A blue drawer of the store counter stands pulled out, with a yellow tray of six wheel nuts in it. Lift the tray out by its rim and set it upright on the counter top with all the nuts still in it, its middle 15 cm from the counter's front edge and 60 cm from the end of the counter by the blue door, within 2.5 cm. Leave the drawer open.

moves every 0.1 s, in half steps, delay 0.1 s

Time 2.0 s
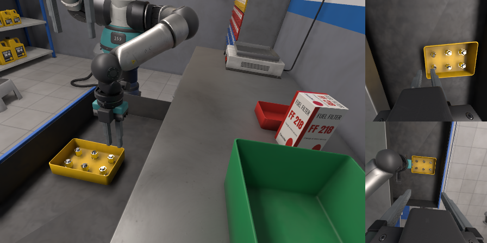C533 R435532388500600500401500516080e392486438 L461604366500600500401500516022e504520413

L498518498
L500508500
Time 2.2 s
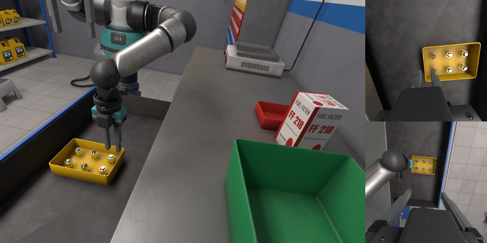C533 R435532388500600500401500516080e392486438 L460607365500600500401500516022e503523412

hold
hold
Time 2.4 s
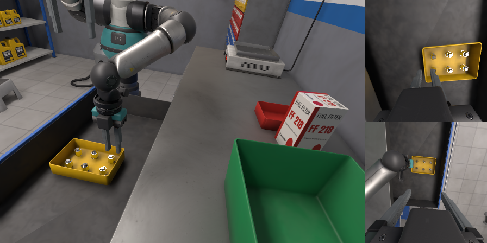C533 R435532388500600500401500516080e392486438 L460608365500600500401500516022e502524412

L504508499502500500497
L506520499502500500496
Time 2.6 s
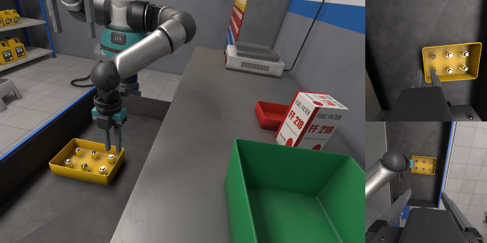C533 R435532388500600500401500516080e392486438 L460608365500600500401500516022e502524412

L508536499500500500500
L508550499
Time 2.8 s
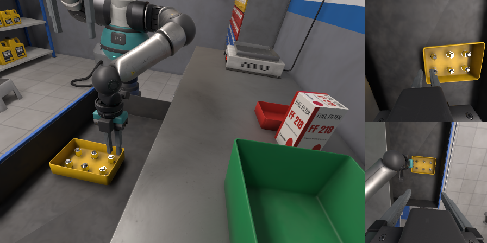C533 R435532388500600500401500516080e392486438 L461611365500600500401500516018e502525412

L506558499e490528497
L504558499
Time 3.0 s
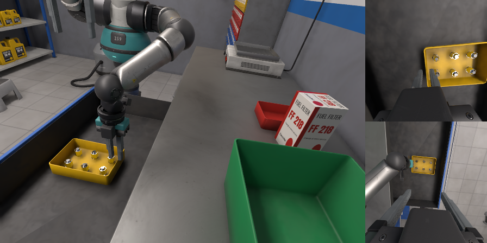C533 R435532388500600500401500516080e392486438 L462617365500600500401500516018e502528412

L502548500
L500536500500500500497
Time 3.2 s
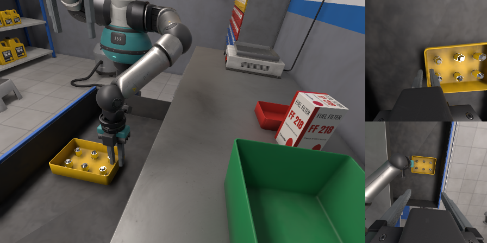C533 R435532388500600500401500516080e392486438 L462623365500600500401500516018e500531411

L498524500500500500497
L500516500
